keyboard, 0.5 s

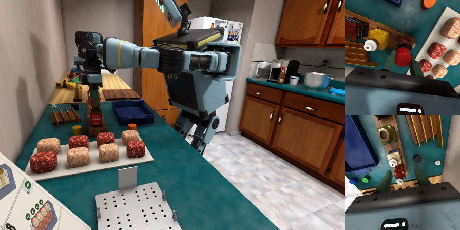R -465 188 1073, -2 100 1, -92 -2 -40, 58. L -314 235 786, 0 100 1, 53 0 -85, 36. Base. Camera 378, 2 32 95, 100 -7 0

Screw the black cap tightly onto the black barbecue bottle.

L> f1 w1 e57 j1 x6
